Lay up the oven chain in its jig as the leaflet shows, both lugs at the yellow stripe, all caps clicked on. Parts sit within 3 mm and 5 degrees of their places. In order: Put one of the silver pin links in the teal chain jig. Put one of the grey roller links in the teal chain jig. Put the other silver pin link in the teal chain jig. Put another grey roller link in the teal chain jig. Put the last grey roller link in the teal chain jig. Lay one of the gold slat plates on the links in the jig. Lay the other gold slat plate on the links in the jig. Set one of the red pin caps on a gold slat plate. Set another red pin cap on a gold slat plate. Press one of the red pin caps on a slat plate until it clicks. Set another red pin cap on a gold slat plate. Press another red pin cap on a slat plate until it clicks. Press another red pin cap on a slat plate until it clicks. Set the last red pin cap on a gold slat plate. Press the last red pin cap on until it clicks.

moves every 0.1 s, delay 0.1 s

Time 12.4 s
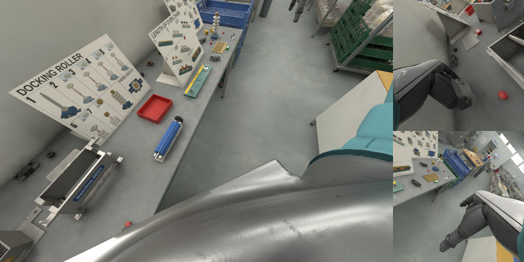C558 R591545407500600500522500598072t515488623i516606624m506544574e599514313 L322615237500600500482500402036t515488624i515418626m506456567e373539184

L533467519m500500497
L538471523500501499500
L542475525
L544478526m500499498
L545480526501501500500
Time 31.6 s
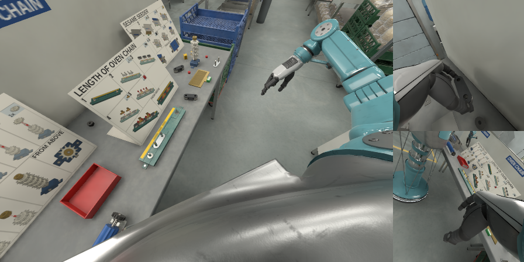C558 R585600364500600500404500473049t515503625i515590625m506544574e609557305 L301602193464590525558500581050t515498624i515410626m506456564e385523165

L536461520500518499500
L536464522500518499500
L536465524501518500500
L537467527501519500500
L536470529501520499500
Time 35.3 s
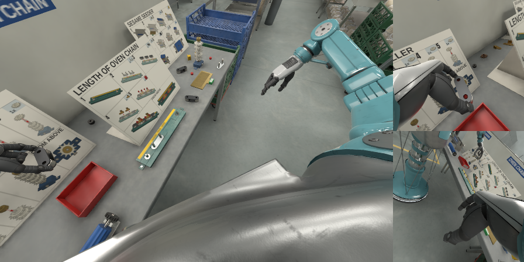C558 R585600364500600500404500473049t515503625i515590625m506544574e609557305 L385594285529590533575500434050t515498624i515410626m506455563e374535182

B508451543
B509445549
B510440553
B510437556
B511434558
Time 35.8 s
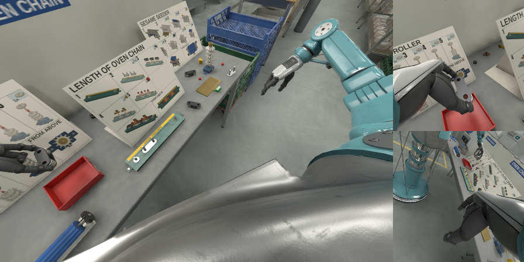C558 R585600364500600500404500473049t515503625i515590625m506544574e608557301 L385594285529590533575500434050t515498624i515410626m506455563e370535184

B511432560
B512431561
B512431561
B512432560
B511434558
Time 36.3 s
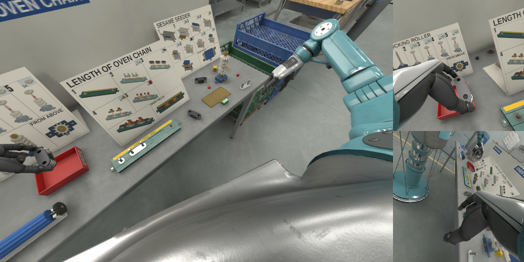C558 R585600364500600500404500473049t515503625i515590625m506544574e607557301 L385594285529590533575500434050t515498624i515410626m506455563e370535184

B510438555
B509442552
B508447547
B507452542
B506459536
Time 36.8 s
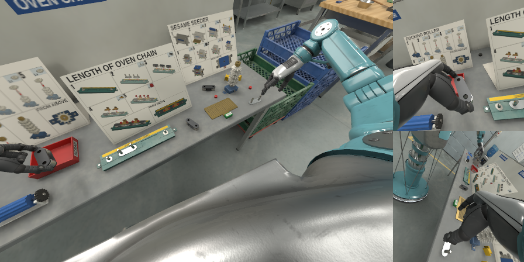C558 R585600364500600500404500473049t515503625i515590625m506544574e608557302 L385594285529590533575500434050t515498624i515410626m506455563e371535183

B505466530
B504473523
B503481516
B501490509
hold
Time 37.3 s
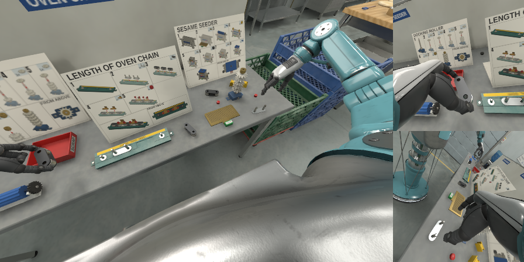C558 R584600364500600500404500473049t515503625i515590625m506544574e608557305 L385594284529590533575500434050t515498624i515410626m506455563e373535182

hold
hold
hold
hold
hold
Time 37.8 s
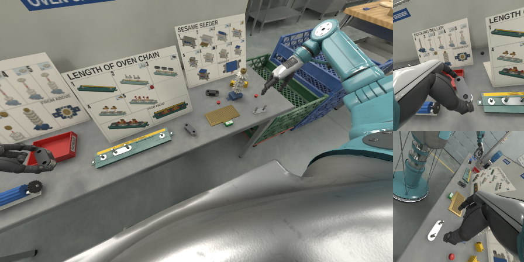C558 R585600364500600500404500473049t515503625i515590625m506544574e609557305 L385594285529590533575500434050t515498624i515410626m506455563e374535182

hold
R499507502
R498514504
R497523506500499500500
R497528506
R498527504
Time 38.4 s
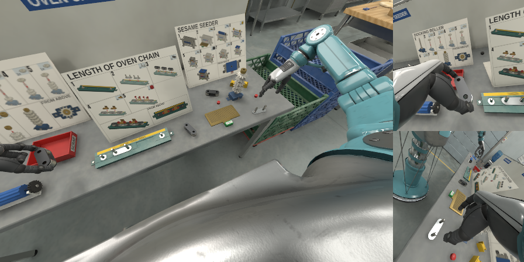C558 R584605365500600500404500472049t515503625i515590625m506544574e607560307 L385594285529590533575500434050t515498624i515410626m506455563e374535182

R499521502
R500514501
R500508501
R500504500
R500501500
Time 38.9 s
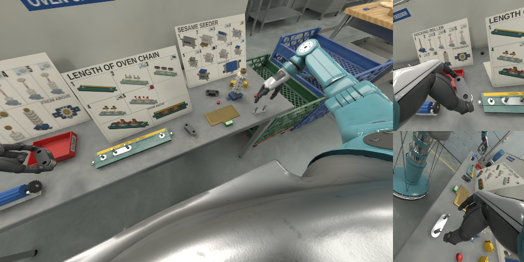C558 R583615367500600500404500472049t515503625i515590625m506544574e603563308 L385594285529590533575500434050t515498624i515410626m506455563e374535182

hold
hold
hold
R501505497
R501511495
R501516495
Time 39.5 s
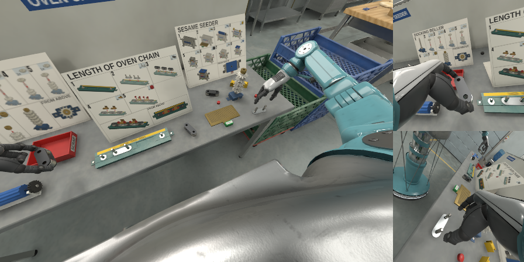C558 R584617366500600500404500472049t515503625i515590625m506544574e603564308 L385594285529590533575500434050t515498624i515410626m506455563e374535182

R500517497500499500500t500502500i500496500
R500517498t500504500i500494500
R500514499i500494500
R500512500t500504500i500494500
R500510500t500504500i500494500
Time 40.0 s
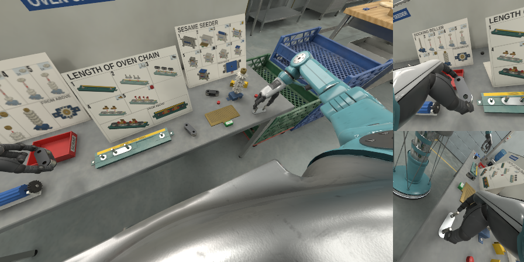C558 R584625365500600500404500471042t515507625i515584625m506544574e602567307 L385594285529590533575500434050t515498624i515410626m506455563e374535182

R500506500i500494500
R500504500t500499500i500499500
Rt500504500i501495500
Rt500509500i501490500m500500497
Rt501514499i501487499
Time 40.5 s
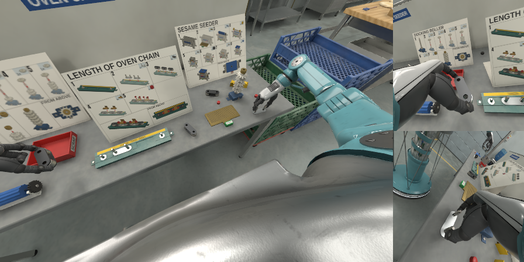C558 R584628365500600500404500471039t515508625i515581625m506544574e601568307 L385594285529590533575500434050t515498624i515410626m506455563e374535182

Rm500500497
Rt501514499i501486498m500500497
R500499500m500500497
R500491500m500500497
R500482500m500500497
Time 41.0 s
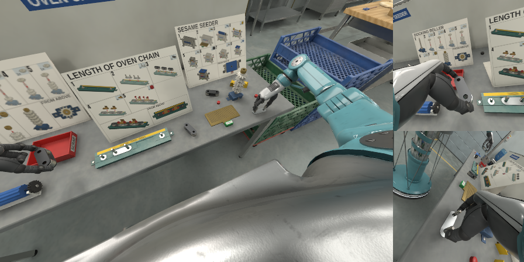C558 R583626365500600500404500471037t515509625i515579625m506544568e602567307 L385594285529590533575500434050t515498624i515410626m506455563e374535182

R500474500
R498470499m500500497
R488472495
R476476492500499501500m500500497
R464481488e508497493
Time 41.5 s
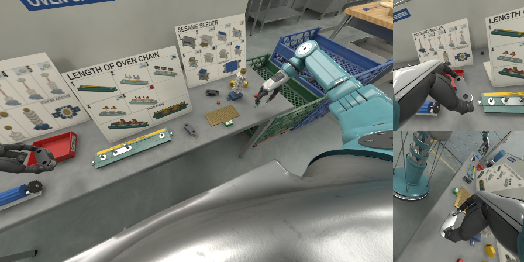C558 R578613363500600500404500470037t515509625i515579625m506544564e606564304 L385594285529590533575500434050t515498624i515410626m506455563e374535182

R455484484499499500500e506498495
R450487482499499500500m500501499
R449490482500499501500
R448492483500498501500
R448493483
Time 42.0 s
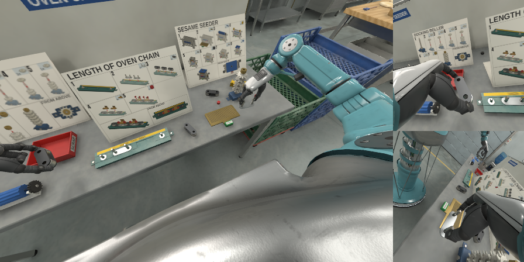C558 R553606354501600500405501468038t515509625i515579625m506545563e606565304 L385594285529590533575500434050t515498624i515410626m506455563e374535182

R447493483500499501500
R448494482500499501500
R448495482500498501500
R448496482
R448497482
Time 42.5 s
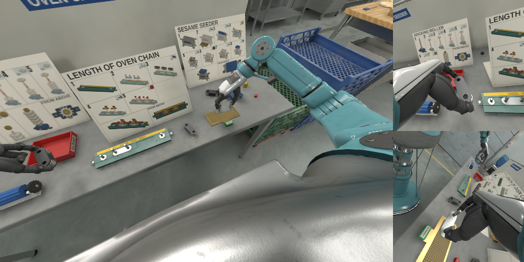C558 R525604345501600500406501466038t515509625i515579625m506545562e595572309 L385594285529590533575500434050t515498624i515410626m506455563e374535182

R448498482500499501500 Lt503484501
R448498482500498501500
R448499482
R448500482500499500500
R448500482500498500500 Lt500484500
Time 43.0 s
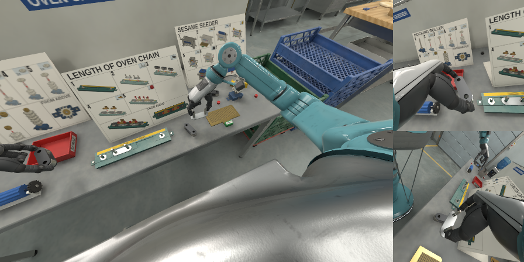C558 R500603337500600500407500464038t515509625i515579625m506545562e581577314 L385594285529590533575500434050t516498625i515410626m506455563e374535182

R448500482
R448501482500499501500
R448503482500499501500
R449504482
R449505483500499501500
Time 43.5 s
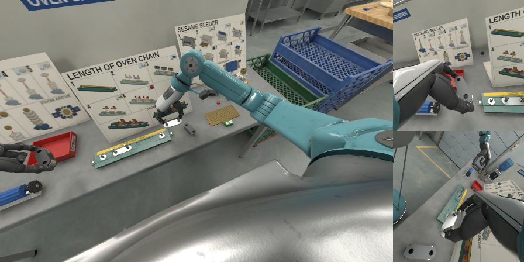C558 R473604327500600499408500462038t515509625i515579625m506545562e559580317 L385594285529590533575500434050t516498625i515410626m506455563e374535182

R449507483500498501500
R451510483
R455513484501499500500
R466517488501499500500
R478520493
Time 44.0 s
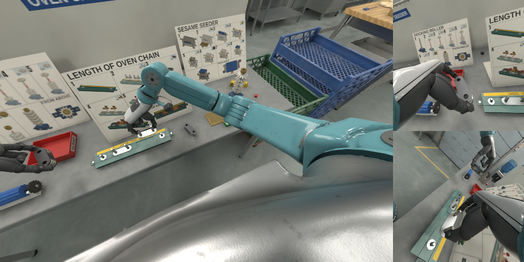C558 R447610319501600500409501459038t515509625i515579625m506545562e536579315 L385594285529590533575500434050t516498625i515410626m506455563e374535182

R490524497
R497525499
R501520500500500501500
R501511500
R500505500
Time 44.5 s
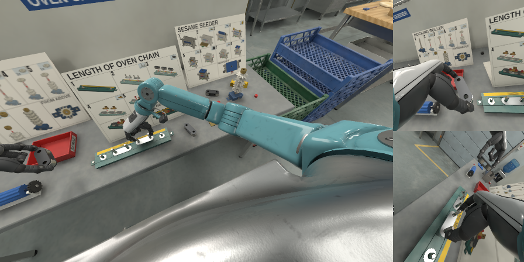C558 R443621318500600500409500459038t515509625i515579625m506545562e531582310 L385594285529590533575500434050t516498625i515410626m506455563e374535182

hold
hold
hold
R500502500501499497500
R499504500502499495500
R498504500
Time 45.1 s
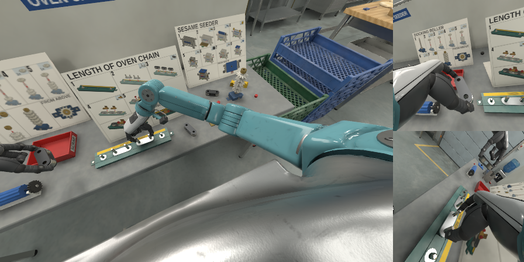C558 R443622318501600500409501458038t515509625i515579625m506545562e531582310 L385594285529590533575500434050t516498625i515410626m506455563e374535182

R499504500
R499503500
R499502500
R498502500
R498502500t500514499 Lt500484500
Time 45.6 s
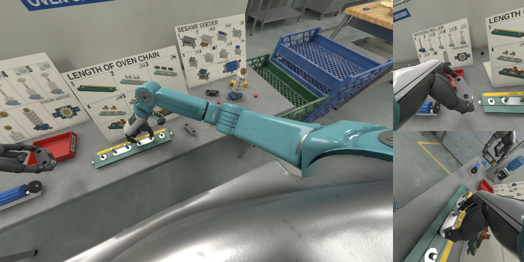C558 R443624318504600502409505458038t515509625i515579625m506545562e529582310 L385594285529590533575500434050t516498625i515410626m506455563e374535182

R499502500
R499501500500500501500
R500501499499500503500
R500502499499500503500
R500502500499500502500
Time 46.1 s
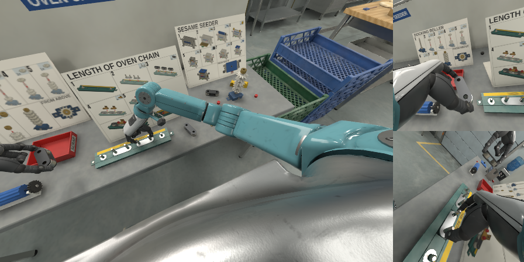C558 R442625318502600501409503458038t515509625i515579625m506545562e529582309 L385594285529590533575500434050t515498625i515410626m506455563e374535182

R500501500499500502500
hold
hold
hold
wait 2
Rt500507500i501494500 L501500501500503500500
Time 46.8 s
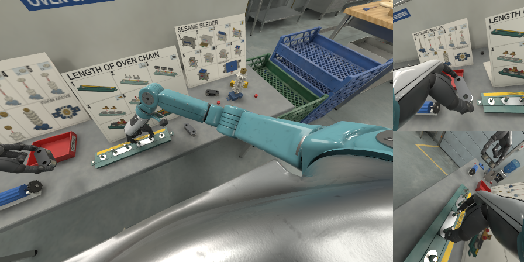C558 R442625318500600500409500458038t515509625i515578625m506545562e530583309 L385594285529590533575500434050t515498625i515410626m506455563e374535182

Rt500499500i500499500 L503501503500507500500
R500500500i500501500 L505502505500511500500
Rt500499500i500502500 L507503506500515500500
Rt500499500i500502500 L507504507500517500500
R500499500t500498500i500503500 L508504508500518500500
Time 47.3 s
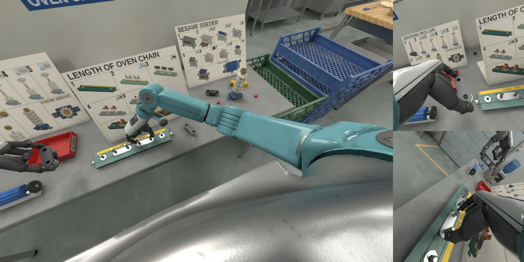C558 R442625318500600500409500458042t515506624i515580625m506545562e530583309 L388595286534590527561500421050t515498625i515410626m506455563e373537184

R500491500t500494500i500509500m500499504 L509503509500519500500
R500480500t500495500m500499506 L509503509501520500500
R501468501500504500500t500498500m500501507 L509504508501520500500
R502460502500509500500t500503500i500496500m500500509 L508505508500519500500
R505455507500514500500t500509500i500489500 L509505508500519500500
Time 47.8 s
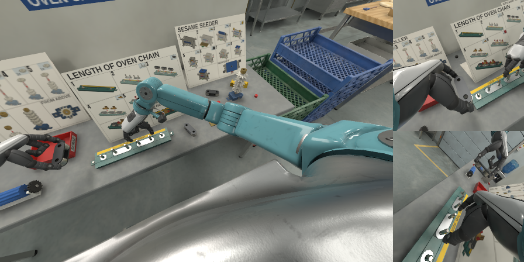C558 R442618318500600500408500460050t515501625i515589625m506544568e530581311 L392597290541590515534500406050t514498625i515410626m506455563e372542188

R509454512499518500500t500511500i500488500m500499504 L509505508500519500500
R514456519499520499500t500511500i500495500 L509505508500519500500
R516459525500520499500t500510500i500496500 L509505508500519500500
R518464531500520500500t501502500i501495500m500500499 L509506508500520500500
R520469535500519500500t500498500i500498500m500501500 L509506508500520500500
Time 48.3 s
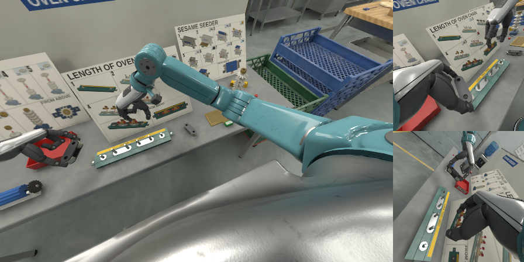C558 R448594326500600500400500491031t515514625i515578625m506543574e535575317 L397600294544590500500500400050t514498625i515410626m506455563e372552198

R522473538500519500500t500502500i500499500m500501500 L509506508500519500500
R523477540500520500500t500505499i500495499m500500499 L509506508500519501500
R525482541500520500500t500502500i500500499m500499500 L508506508500519501500
R526485542500520500500t500502500i500501500 L508507508500519500500
R528489542500520499500m500500501 L509507508500519500500
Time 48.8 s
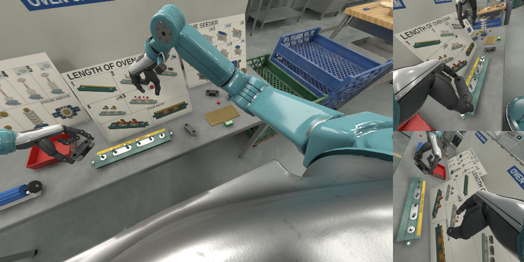C558 R461580348499600500405499530026t515517624i515573625m506543574e544568323 L402604298540590483462500408050t514498625i515410626m506455563e374562215

R530492541500520499500 L509507507500519500500
R533495539501519500500 L508508507500519500500e508505530
R536498537501519500500 L508508507500519500500e509503530
R538501535500520500500 L508509506500519501500
R539504532500520500500 L507510505500519501500
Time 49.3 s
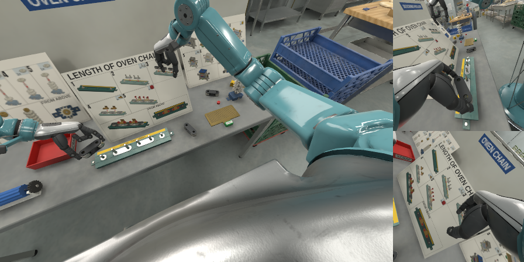C558 R476577367500600500419500559026t515518624i515576625m506544574e551565325 L405608301534590472435501424050t514498625i515410626m506455563e378565227

R541507529500520500500 L506511505500519500500
R543510527501520499500 L505510505500518500500t503484500
R543514525501520499500e526504497 L504509503499516501500
R543517523500519500500 L503507502500514501500
R542521521500519500500 L501506501500510500500
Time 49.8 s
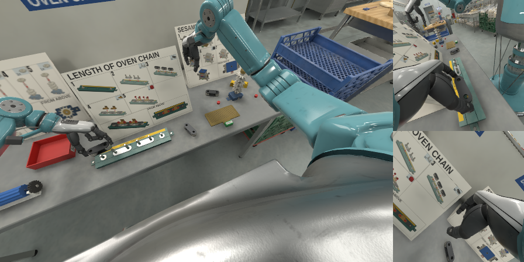C558 R498581382500600500446500584026t515518624i515576625m506544574e564567324 L408614303522590462414500450050t516498625i515410626m506455563e385566242

R540524520500520500500 L500503500500506500500t500484500
R537530518500520499500 L500501500
R534535517500520499500 L500500500
R529539516501520500500
R523542513501519500500
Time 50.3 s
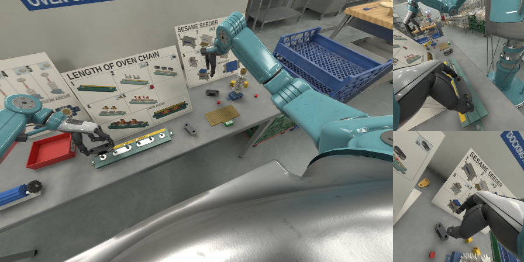C558 R520597393500600500483500599026t515518624i515576625m506544574e573573319 L408616303518590460409500459050t515498625i515410626m506455563e387566246

R515542509500518500500
R508540506500516499500
R504530504501512499500
R501520501501507500500
R500509500500504500500
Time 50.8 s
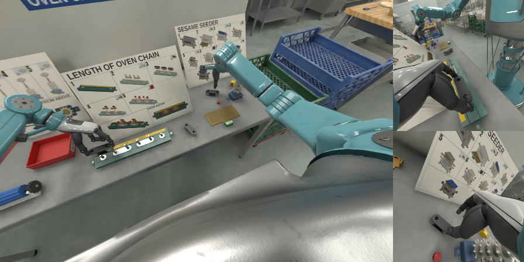C558 R526616397500600500509500600026t515518624i515576625m506544574e570578317 L408616303518590460409500459050t515498625i515410626m506455563e387566246

hold
R500500500
hold
hold
hold
R497508499 L500501501500499500500
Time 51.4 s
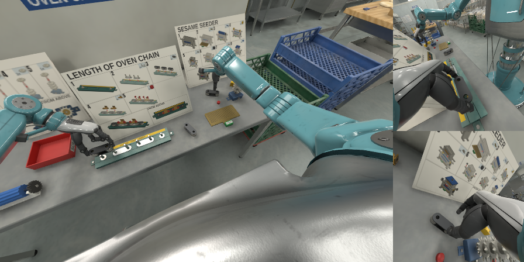C558 R526618397500600500513500599026t515518624i515576625m506544574e569579316 L408616303518590460409500459050t515498625i515410626m506455563e387566246

R494517499500499500500t500503500i500498500 L500502501
R494522499t500505500i500495500 L500504501500499500500
R497521500t500505500 L500506501
R499518500t500505500i500495500 L500508500
R500513500t500504500i500495500 L500509500
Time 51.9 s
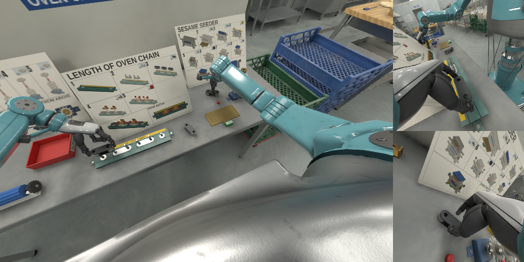C558 R524627397500600500512500599020t516523624i515571625m506544574e567582315 L408618303519590460410500457050t515498625i515410626m506455563e387567246

R500509499t500504500i500495500 L500511500
R500506499t500504500i500495500 L500513500
Rt500505500i500495500 L500512500
Rt500505500i500495500 L500510500
Rt499505500i500495500 L500508500
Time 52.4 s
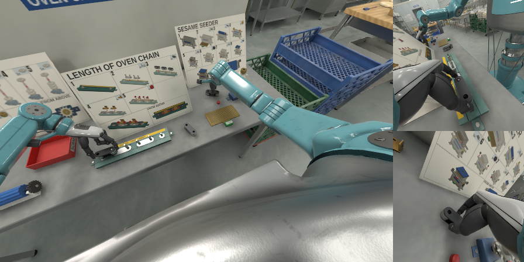C558 R524630397500600500512500599010t516529625i515564626m506544574e566583314 L408625303519590460409500457050t515498625i515410626m506455563e390570247

Rt499499500i500497500 L500506500
Rt500506498i501494498m500500499
Rt501512496i502489496m500500497
Rt502517495i503485495
Ri502487495m500500497
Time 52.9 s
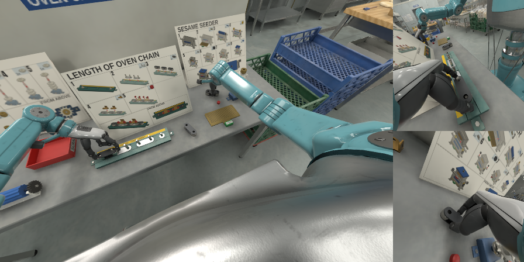C558 R524631397500600500512500599006t515531624i516561625m506544573e566583314 L408626303519590460409500458050t515498625i515410626m506455563e390570248

Rm500500497
Ri501487496m500500497
Rm500500497
hold
Rm500500497
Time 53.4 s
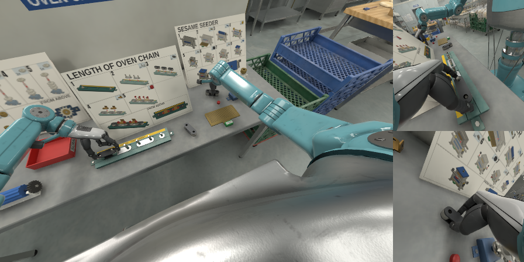C558 R524631397500600500512500599005t516532624i516560625m506544568e566583314 L408626303519590460409500457050t515498625i515410626m506455563e390570247

hold
hold
R500498500m500500497
hold
hold
Rm500501498
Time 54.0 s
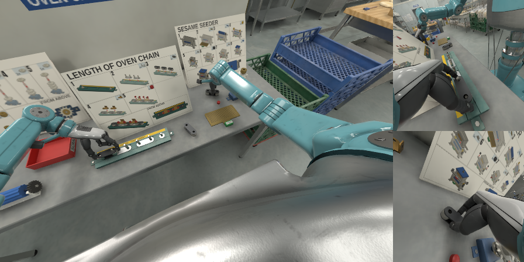C558 R524630397500600500512500599006t516532624i516560625m507544563e566583314 L408626303519590460409500457050t515498625i515410626m506455563e390570247

hold
R500495500 L500500500t500492500i500507500
R500486500 L500499500t499500500i500501500
R500477500e506491504 Lt500501500i500499500
R499470499500499500500 Lt500502500i500499500
R495469493500497500500 Lt500502500i500498500
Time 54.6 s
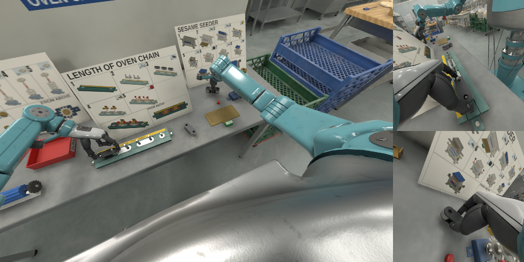C558 R524624397500600500512500599006t516532624i516560625m507545562e567582315 L408626303519590460409500457053t515500624i515408625m506455563e390570248

R486472484500495500500 Lt500502500i500497500
R477477475500494500500 L500497499t500503500
R469480468500493500500 L500492499i500497500m500501505
R465484463499493500500 L499486500m500501506
R464488462499493500500 L500481500i500498500m500500507
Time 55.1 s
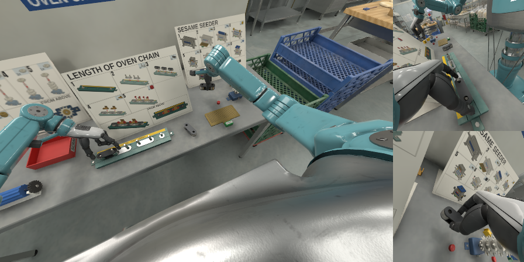C558 R511611383500600500500500600006t516532624i516560625m507545562e568581315 L408623303518590460409500458058t515504624i515404625m506456567e389569247

R464491461500492500500 L499477499502500501500m500500506
R464492461500492500500e487505498 L496474498506500503500m500500505e484489485
R463493460499492500500e484505498 L492472495510500504500
R463495461499492500500e480505497 L485472490513500506500m500500502
R463497460499492500500e478506496 L479474487514500507500
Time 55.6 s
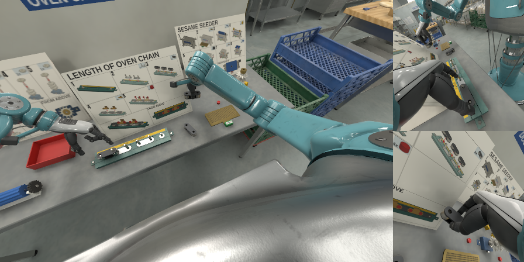C558 R494607365500600500488500599006t516532624i516560625m507545562e562584314 L405611302514594470409500458059t515504624i515403625m506456573e383565241

R463498460500493500500e477506495 L476477486515500507500
R463499461500493500500 L476481487514500506500
R463500461500492500500 L477485488512500505500
R463502461499492500500 L482490490509500504500
R464504461499492500500e476501496 L486493493507500503500
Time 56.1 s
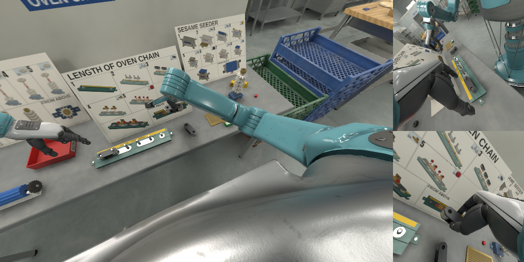C558 R473607342500600500473500596006t516532624i516560625m507545562e546588310 L392601296502600496410500457059t515504624i515403625m506456574e374558221

R465507462500492500500e478497499 L491496495505500502500
R466510464500492501500e478499495
R471513469499493501500e481503490
R478516476499495500500e486505489
R487515485500496500500
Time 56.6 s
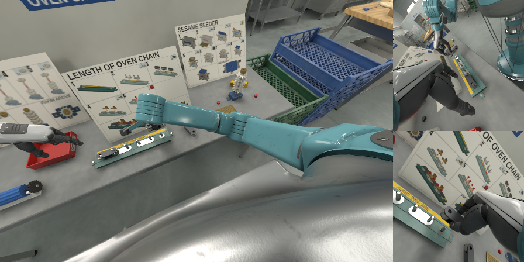C558 R458612326500600500461500592006t516532624i516560625m507545562e537588308 L390600295500600500410500457059t515504624i515403625m506456574e373558218

R494512493
R498506498
hold
R500500500
hold
hold
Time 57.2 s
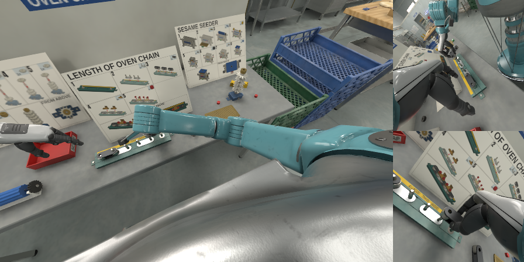C558 R455617323500600500459500591006t516532624i516560625m507545562e535590305 L390600295500600500410500457059t515504624i515403625m506456574e373558218

hold
hold
hold
R500500500
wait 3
R501501500
R502503500
R501505500
R500506500
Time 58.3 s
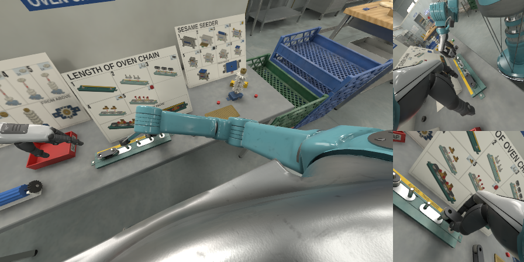C558 R455619323500600500459500591006t516532624i516560625m507545562e536591305 L390600295500600500410500457059t515504624i515403625m506456574e373558218

R500507500
R501509500
R501511500
R500513500
R500512500
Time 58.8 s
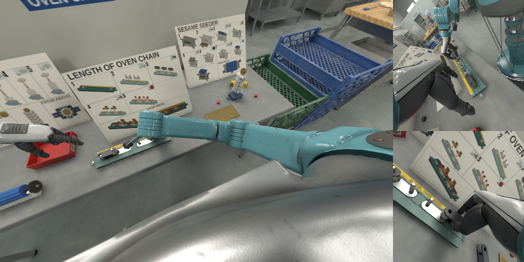C558 R455624323500600500459500591006t516532624i516560625m507545562e537592303 L390600295500600500410500457059t515504624i515403625m506456574e373558218

R500510500
R500508500
R500506500
hold
hold
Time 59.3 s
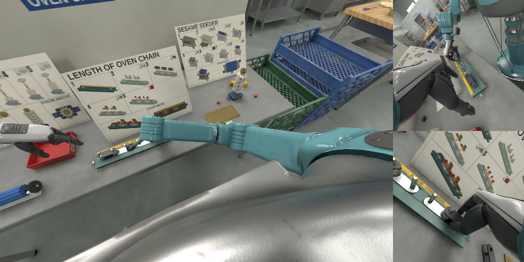C558 R455628323500600500459500591006t516532624i516560625m507545562e538593302 L390600295500600500410500457059t515504624i515403625m506456574e373558218

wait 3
Rt501507498i501493498
Rt500499500i500499500
Ri500501500
Rt500499500i500502500
Rt500499500i500502500
R500499500t500498500i500503500
R500492500t500491500i500510500m500499504
